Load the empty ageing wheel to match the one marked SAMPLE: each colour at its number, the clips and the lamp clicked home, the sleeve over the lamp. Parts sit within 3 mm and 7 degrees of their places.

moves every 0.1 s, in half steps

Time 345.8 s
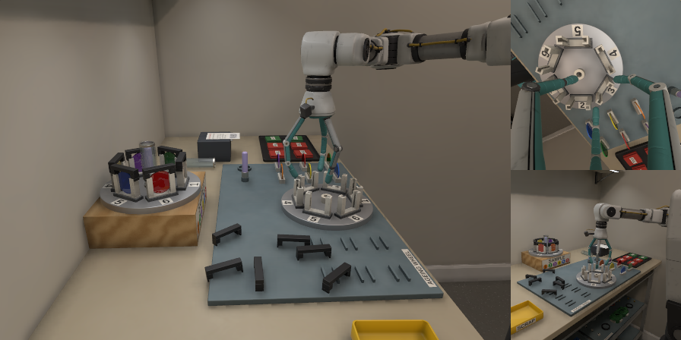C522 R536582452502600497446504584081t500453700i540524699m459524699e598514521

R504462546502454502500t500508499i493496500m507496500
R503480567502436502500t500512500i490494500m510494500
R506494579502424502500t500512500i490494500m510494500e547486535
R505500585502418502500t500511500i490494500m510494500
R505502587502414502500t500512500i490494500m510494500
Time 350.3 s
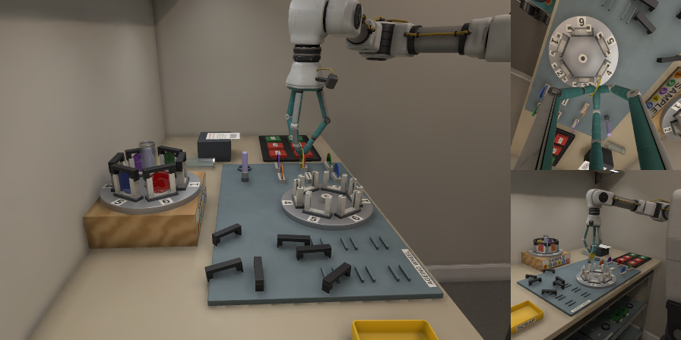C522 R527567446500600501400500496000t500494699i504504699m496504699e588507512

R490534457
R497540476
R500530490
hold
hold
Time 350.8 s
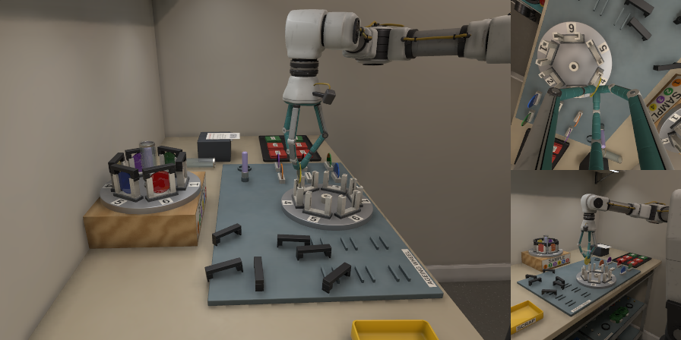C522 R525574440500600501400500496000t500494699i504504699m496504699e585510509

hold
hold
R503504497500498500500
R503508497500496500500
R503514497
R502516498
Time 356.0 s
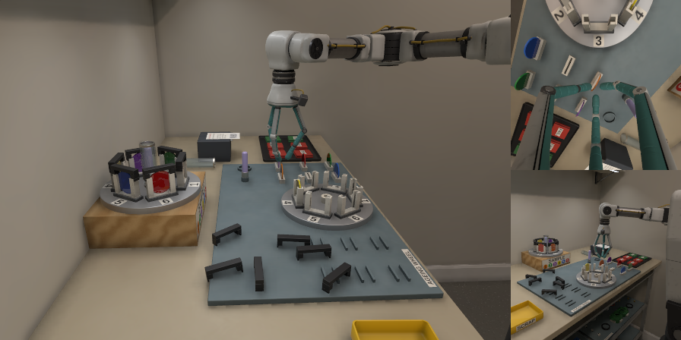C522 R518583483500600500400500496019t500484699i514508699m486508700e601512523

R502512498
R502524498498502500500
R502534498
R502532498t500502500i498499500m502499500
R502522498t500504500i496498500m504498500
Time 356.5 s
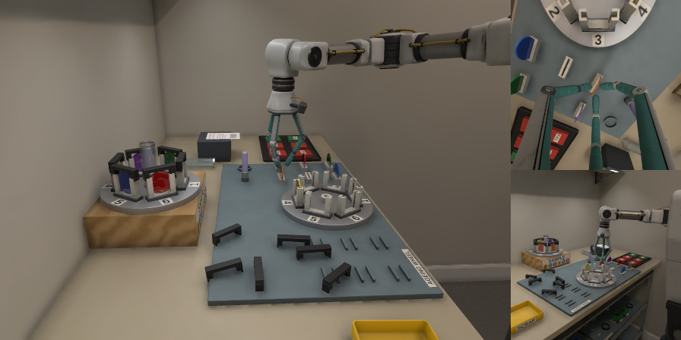C522 R518589482500600499400500496017t500485699i513507699m487508699e601514523

R502512498m504498500
Rt500504500i496498500m504498500
Rt500504500i496498500m504497500
R503498497t500504500i496498500m504497500
Rt500504500i496498500m504497500
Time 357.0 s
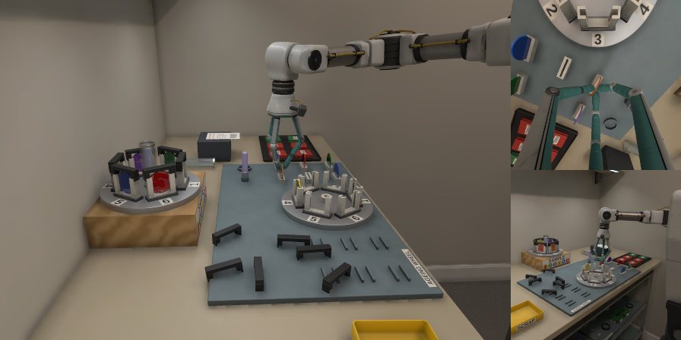C522 R518590482500600499400500496005t500490699i507505700m492504700e601514523

Rt500499500i496497500m501500500
Ri496497500
Rt500504499i496497498m505497498
Rt500513496i488493494m515491494
R502486500t500520492i479488488m523486488
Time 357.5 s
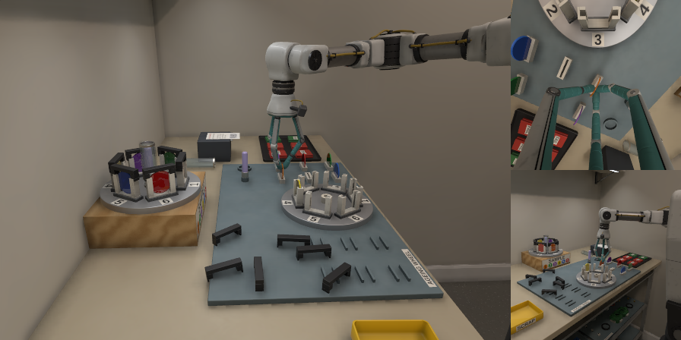C522 R518590482500600499400500496001t500491699i505503699m495504699e601514523

R502466500t500521491i476485487m525485487
R502442498
R503424497m524485487
R508414492e498466502
R519414483e501466504
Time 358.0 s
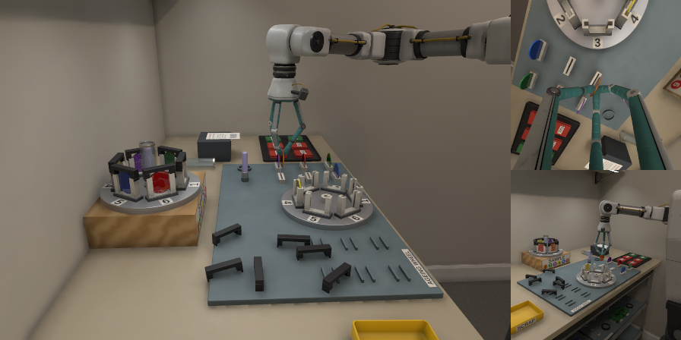C522 R519578482500600499400500496000t500493698i504503699m496503699e601511523

R537426465
R561444443
R581462424
R593474413
R598480408
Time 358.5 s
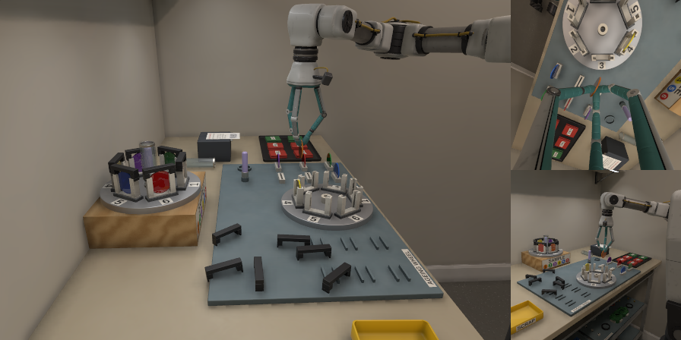C522 R531569469499600500400499496000t500493698i504503699m496503699e603507525

R600484408
R600486408
R600486408
R597488410
R590494416e488494491
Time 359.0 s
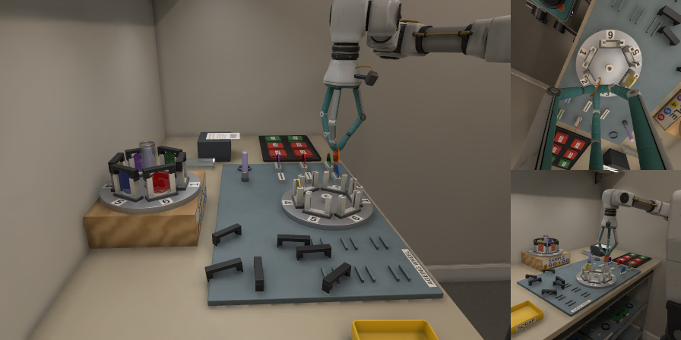C522 R549566452499600500400499496000t500493698i504503699m496503699e603507525

R576508429
R557522446500498498500
R537534465
R522540481
R512534491
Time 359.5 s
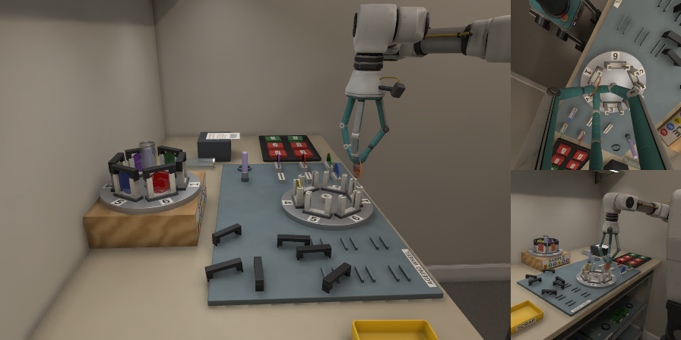C522 R560572442500600500400500496000t500493698i504503699m496503699e600508523

R507522494
hold
hold
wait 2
R502504498500502500500
R502510498500504500500
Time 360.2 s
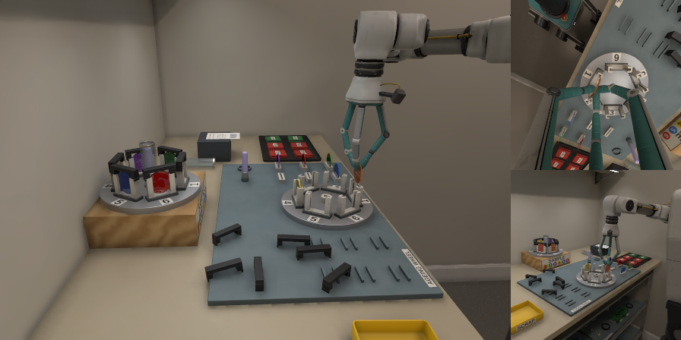C522 R560574442500600499400500496000t500493698i504503699m496503699e601510523

R502514500
R502518500
R502520500
R502524498
R502528498
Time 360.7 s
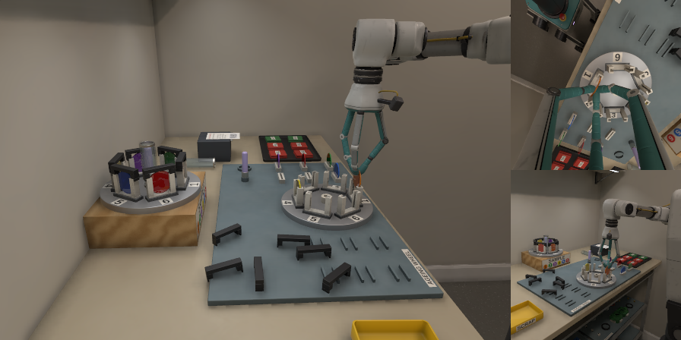C522 R560578442501600499400500497000t500493698i504503699m496503699e601512523

R502530498
R502528498
R502524498
hold
hold
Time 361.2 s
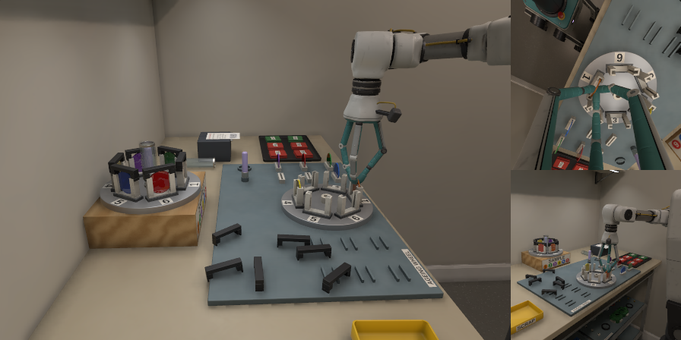C522 R560584442501600499400501497000t500493698i504503699m496503699e601514523

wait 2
Rt500515494i482489491m518489491
Rt500505498i494496497m506496497
Rt500499500i501500500m499500500
Rt500499500i501500500m499500500
Rt500499500i501501500m499501500
Rt500498500i502501500m498501500
Rt500495500i506503500m494503500
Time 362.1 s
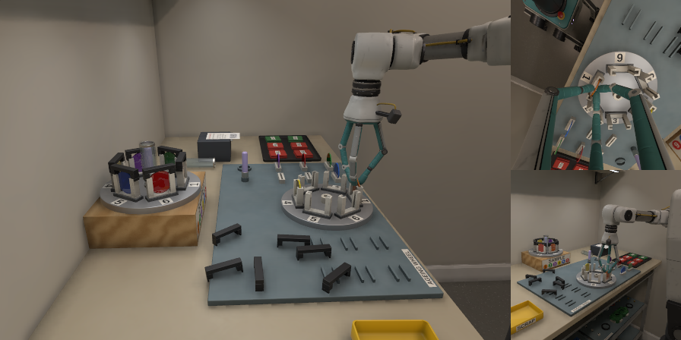C522 R560584442500600499400500497005t500489699i506505699m493505699e601514523

Rt500494500
Rt500496500i505502500m495502500
Rt500500501
hold
Rt500501500
Ri501500500
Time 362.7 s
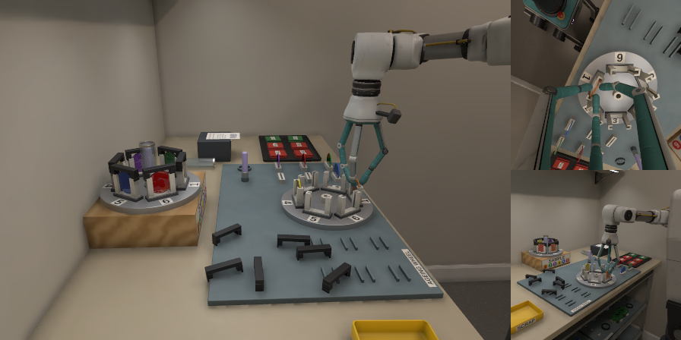C522 R560584442500600499400500497016t500486699i513507699m487508699e601514523

hold
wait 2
R503476497
R503454503t500498500i501501500m498501500
R501444524
R500452553
